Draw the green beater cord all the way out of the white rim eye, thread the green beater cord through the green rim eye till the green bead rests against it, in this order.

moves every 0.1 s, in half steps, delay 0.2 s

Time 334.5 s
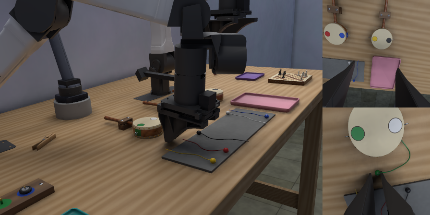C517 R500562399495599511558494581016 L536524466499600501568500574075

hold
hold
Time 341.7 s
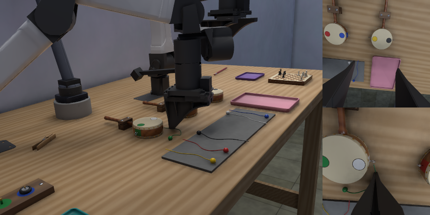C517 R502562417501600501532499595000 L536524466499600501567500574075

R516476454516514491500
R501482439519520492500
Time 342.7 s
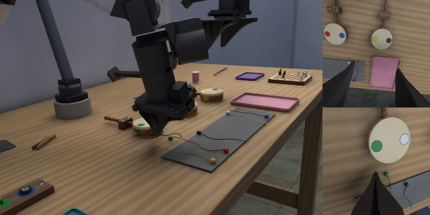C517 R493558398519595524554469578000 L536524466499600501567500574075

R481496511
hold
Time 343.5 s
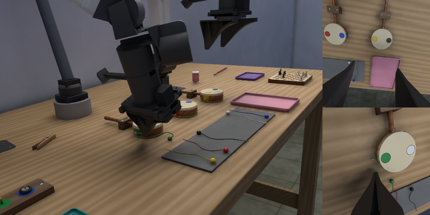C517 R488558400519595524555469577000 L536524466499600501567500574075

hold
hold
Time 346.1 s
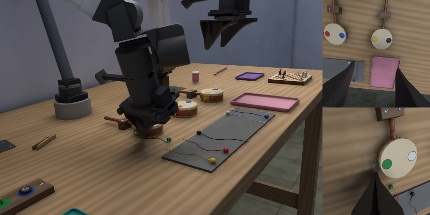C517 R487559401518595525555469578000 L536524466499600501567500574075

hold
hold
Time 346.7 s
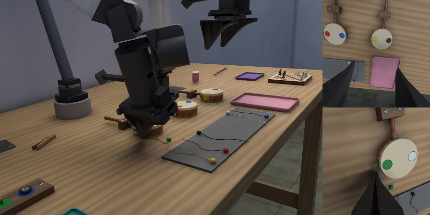C517 R487560401518595525556469577000 L536524466499600501567500574075

hold
hold
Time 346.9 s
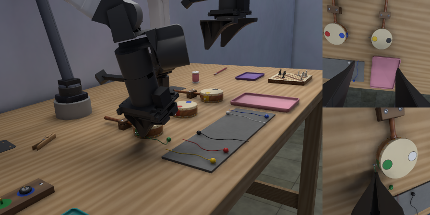C517 R487560401518595525556469577000 L536524466499600501567500574075

hold
hold
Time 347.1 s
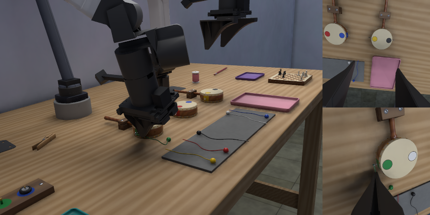C517 R487560401518595525556469577000 L536524466499600501567500574075

hold
hold
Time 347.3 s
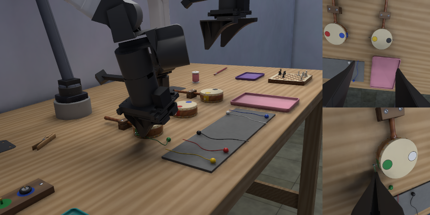C517 R487560401518595525556469577000 L536524466499600501567500574075

hold
hold
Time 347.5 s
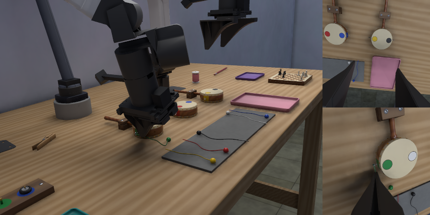C517 R487560401518595525556469577000 L536524466499600501567500574075

hold
hold
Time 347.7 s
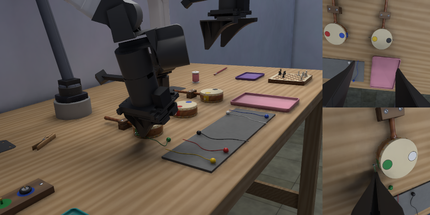C517 R487560401518595525555469577000 L536524466499600501567500574075

hold
hold
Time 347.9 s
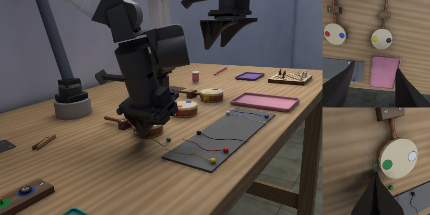C517 R487560401518595525555469577000 L536524466499600501567500574075

hold
hold
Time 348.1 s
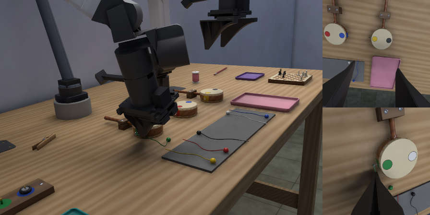C517 R487560401518595525555469577000 L536524466499600501567500574075

hold
hold
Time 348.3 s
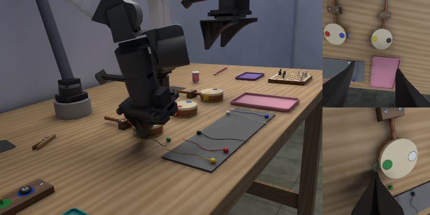C517 R487560401518595525555469577000 L536524466499600501567500574075

R497494503
R492494506
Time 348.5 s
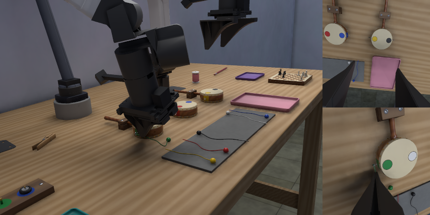C517 R487560401518595525555469577000 L536524466499600501567500574075

R491494508
R491496508
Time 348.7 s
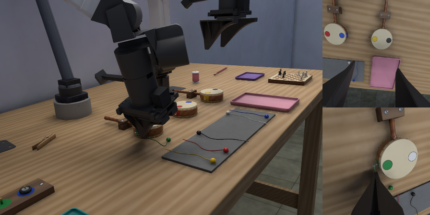C517 R486559402518595525556469577000 L536524466499600501567500574075

R490496506499500496500
R490496506
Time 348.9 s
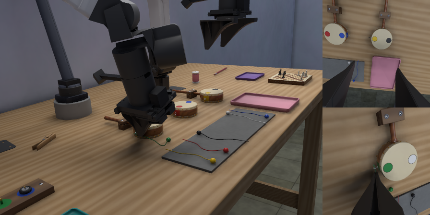C517 R485559402518595525556469577000 L536524466499600501567500574075

R494494505
hold
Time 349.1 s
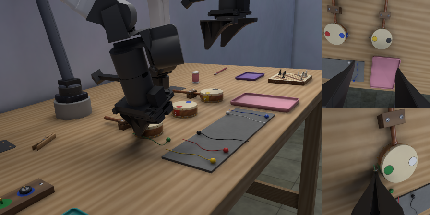C517 R484559403519595525555469577000 L536524466499600501567500574075

hold
hold
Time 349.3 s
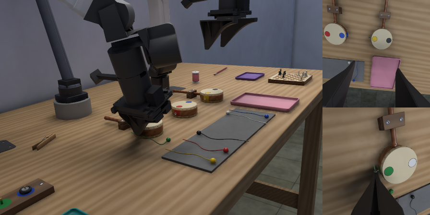C517 R484559403519595525555469577000 L536524466499600501567500574075

hold
hold
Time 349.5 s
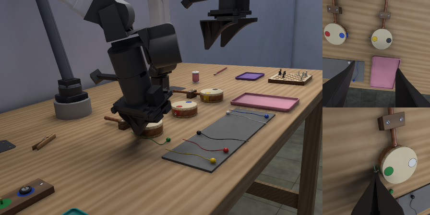C517 R484559403519595525555469577000 L536524466499600501567500574075

hold
hold
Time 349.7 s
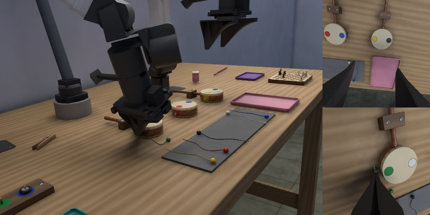C517 R484559403519595525555469577000 L536524466499600501567500574075

hold
hold
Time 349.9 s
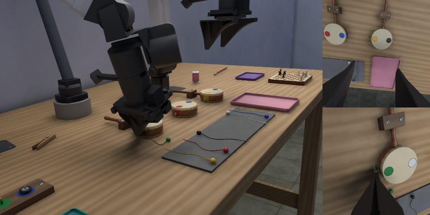C517 R484559403519595525555469577000 L536524466499600501567500574075

hold
hold
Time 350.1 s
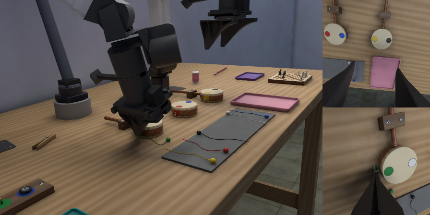C517 R484559403519595525555469577000 L536524466499600501567500574075

hold
hold
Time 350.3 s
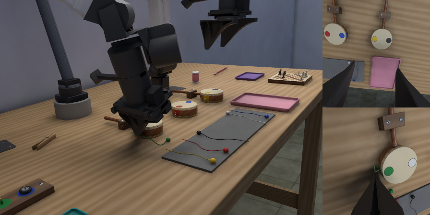C517 R484559403519595525555469577000 L536524466499600501567500574075

hold
hold
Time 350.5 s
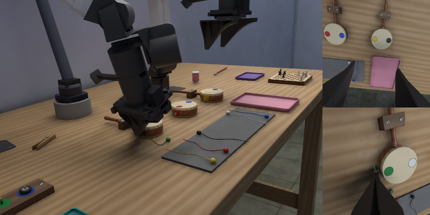C517 R484559403519595525555469577000 L536524466499600501567500574075

hold
hold
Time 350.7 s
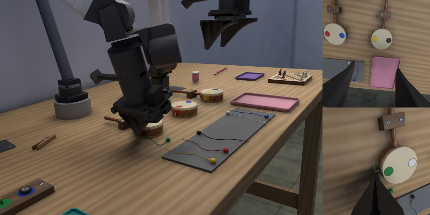C517 R484559403519595525555469577000 L536524466499600501567500574075

hold
hold
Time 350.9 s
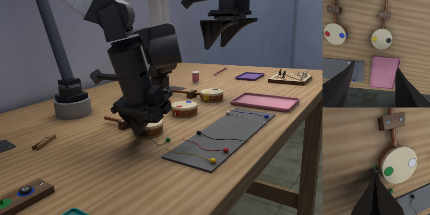C517 R484559403519595525555469577000 L536524466499600501567500574075

hold
hold
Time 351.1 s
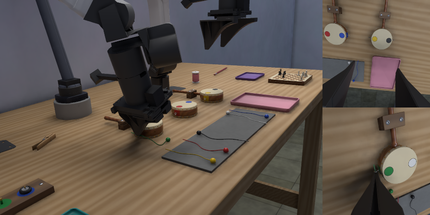C517 R484559403519595525555469577000 L536524466499600501567500574075

hold
hold
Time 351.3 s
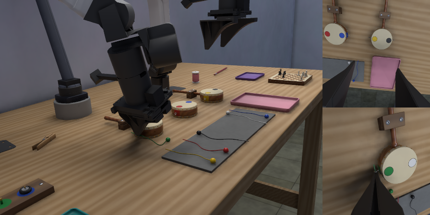C517 R484559403519595525555469577000 L536524466499600501567500574075

hold
hold
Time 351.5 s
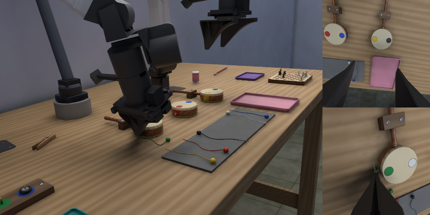C517 R484559403519595525555469577000 L536524466499600501567500574075

hold
hold
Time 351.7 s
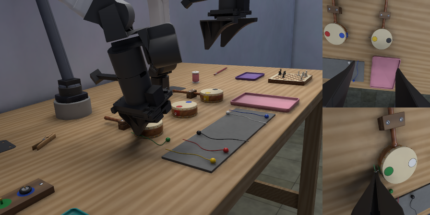C517 R484559403519595525555469577000 L536524466499600501567500574075

hold
hold
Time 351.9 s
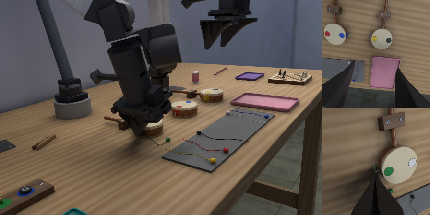C517 R484559403519595525555469577000 L536524466499600501567500574075

hold
hold
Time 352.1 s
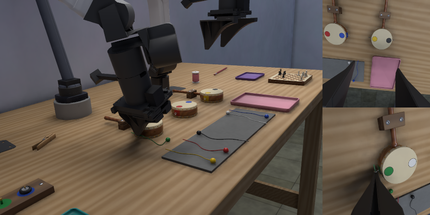C517 R484559403519595525555469577000 L536524466499600501567500574075

hold
hold
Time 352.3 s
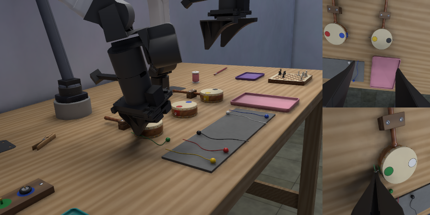C517 R484559403519595525555469577000 L536524466499600501567500574075

hold
hold
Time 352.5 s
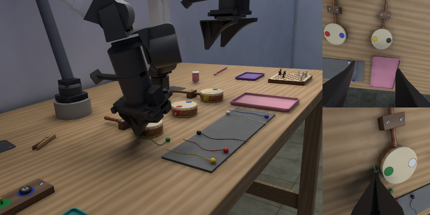C517 R484559403519595525555469577000 L536524466499600501567500574075

hold
hold
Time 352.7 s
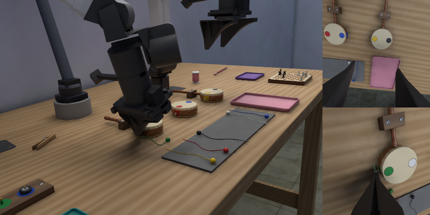C517 R484559403519595525555469577000 L536524466499600501567500574075

hold
hold
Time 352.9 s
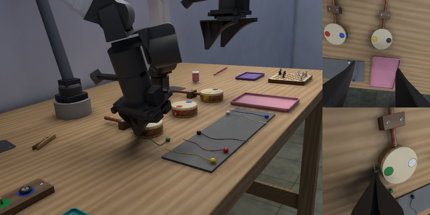C517 R484559403519595525555469577000 L536524466499600501567500574075

hold
hold
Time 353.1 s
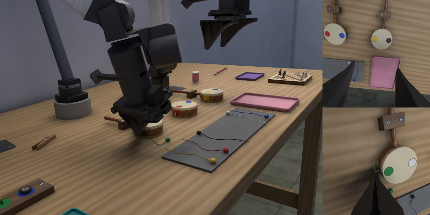C517 R484559403519595525555469577000 L536524466499600501567500574075

hold
hold
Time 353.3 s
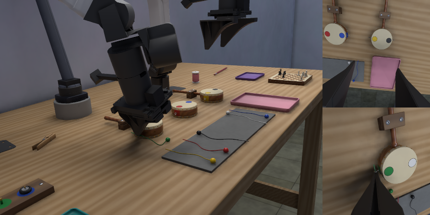C517 R484559403519595525555469577000 L536524466499600501567500574075

hold
hold
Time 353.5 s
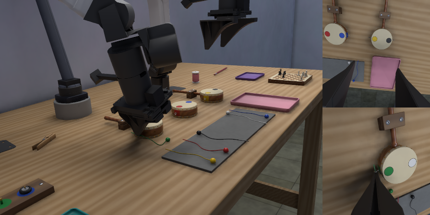C517 R484559403519595525555469577000 L536524466499600501567500574075

hold
R498496501499500498508
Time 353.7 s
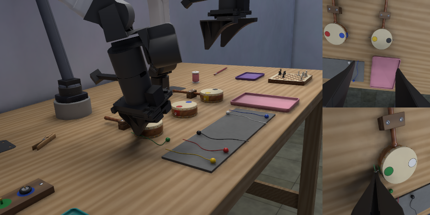C517 R484559403519595525555469577000 L536524466499600501567500574075

hold
hold
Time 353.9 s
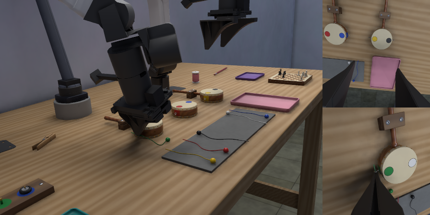C517 R484559403519595525555469577000 L536524466499600501567500574075

hold
R500488500
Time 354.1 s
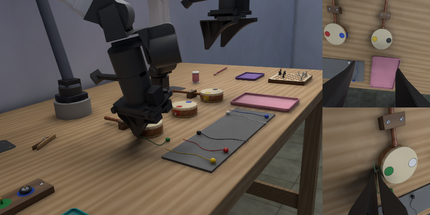C517 R484559403519595524555469577007 L536524466499600501567500574075

R503476497502500496500
R497474503
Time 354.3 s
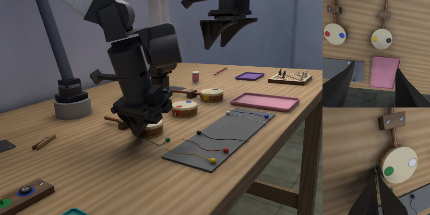C517 R484559403519595524555469577007 L536524466499600501567500574075

R480482514502498499500
R475496516
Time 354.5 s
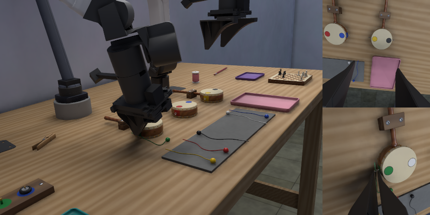C517 R484558403520595525555469577007 L536524466499600501567500574075

R476508518
R485518516500500503500
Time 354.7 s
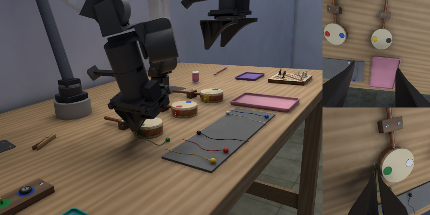C517 R482557404520595525555468577007 L536524466499600501567500574075

R492528512498500504500
R495528507498500504500
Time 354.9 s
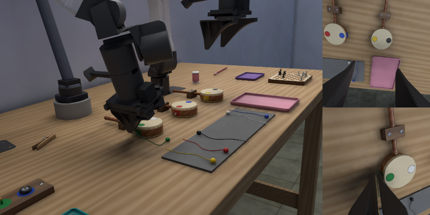C517 R480558406519595525555468578007 L536524466499600501567500574075

R495524504
hold
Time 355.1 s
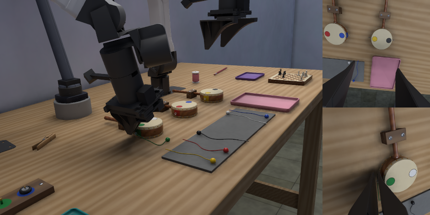C517 R480560407519595525555469578007 L536524466499600501567500574075

hold
R493512501498500504497
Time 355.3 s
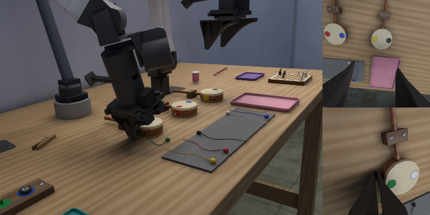C517 R480561407519595525555469578007 L536524466499600501567500574075

hold
hold
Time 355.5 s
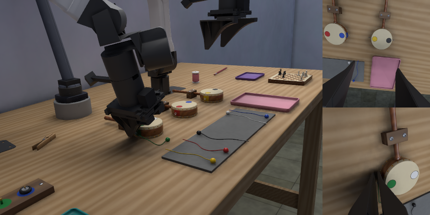C517 R480561407519595525555469578007 L536524466499600501567500574075

R496514498498502504500
hold
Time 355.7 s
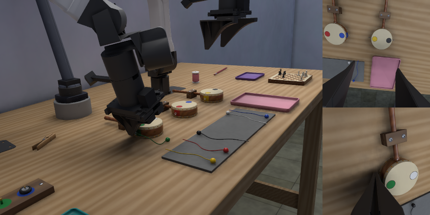C517 R480561407519595525555468578001 L536524466499600501567500574075

R494512500
hold
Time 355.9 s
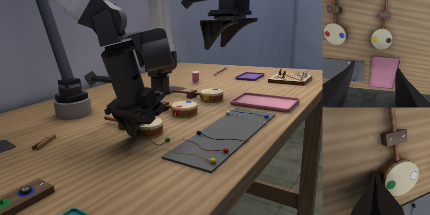C517 R480561407519595526555468577001 L536524466499600501567500574075

hold
R485504505498504507500
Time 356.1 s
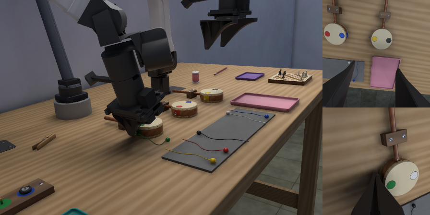C517 R480561407519595526555468577001 L536524466499600501567500574075

R475496514496508511500
R463494518492510515500
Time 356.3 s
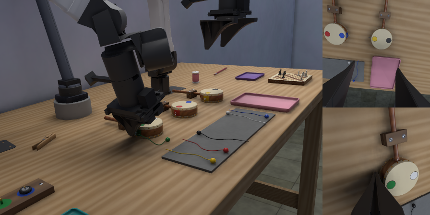C517 R480561407518595525555469577001 L536524466499600501567500574075

R456494516489510518500
R448496510486512520500
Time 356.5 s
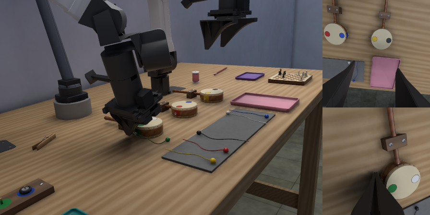C517 R477561409515596524559472576001 L536524466499600501567500574075

R440498507483514523500
R434500503481512524500
